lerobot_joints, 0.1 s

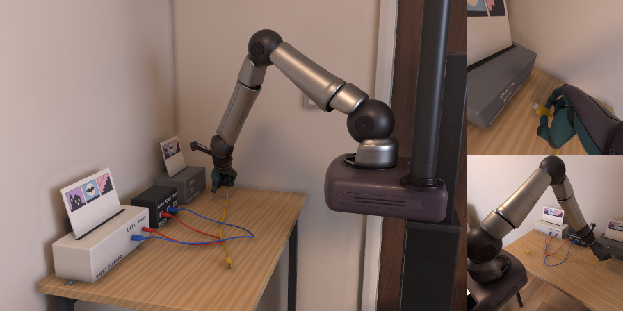R joints 13 58 -6 92 102 -27 -31, 584 -248 39, 24 1 -97, 4 -100 0, 5, tips 18 34 106, 18 61 107, 6 46 62, -11 43 55, -23 42 51. Torso joints 720. Base. Camera 8 1177 551, 33 -91 -24, -94 -33 -1
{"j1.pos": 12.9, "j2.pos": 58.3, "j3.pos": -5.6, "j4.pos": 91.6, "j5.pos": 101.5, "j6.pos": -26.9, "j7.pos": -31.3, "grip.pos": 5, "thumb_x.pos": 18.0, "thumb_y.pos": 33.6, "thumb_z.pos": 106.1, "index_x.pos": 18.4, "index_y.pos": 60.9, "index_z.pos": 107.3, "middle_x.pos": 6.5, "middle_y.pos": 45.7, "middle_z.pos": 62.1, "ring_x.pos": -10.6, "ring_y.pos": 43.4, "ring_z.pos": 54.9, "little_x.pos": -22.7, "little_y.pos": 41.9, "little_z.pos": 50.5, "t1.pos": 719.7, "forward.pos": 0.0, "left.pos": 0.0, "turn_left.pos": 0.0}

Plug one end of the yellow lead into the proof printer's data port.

{"j1.pos": 13.6, "j2.pos": 60.8, "j3.pos": -3.9, "j4.pos": 86.8, "j5.pos": 102.6, "j6.pos": -28.4, "j7.pos": -37.2, "grip.pos": 0, "thumb_x.pos": 19.2, "thumb_y.pos": 42.9, "thumb_z.pos": 102.1, "index_x.pos": 19.6, "index_y.pos": 52.0, "index_z.pos": 103.1, "middle_x.pos": 6.5, "middle_y.pos": 45.7, "middle_z.pos": 62.2, "ring_x.pos": -10.8, "ring_y.pos": 43.6, "ring_z.pos": 54.6, "little_x.pos": -22.2, "little_y.pos": 41.8, "little_z.pos": 50.8, "t1.pos": 719.7, "forward.pos": 0.0, "left.pos": 0.0, "turn_left.pos": 0.0}
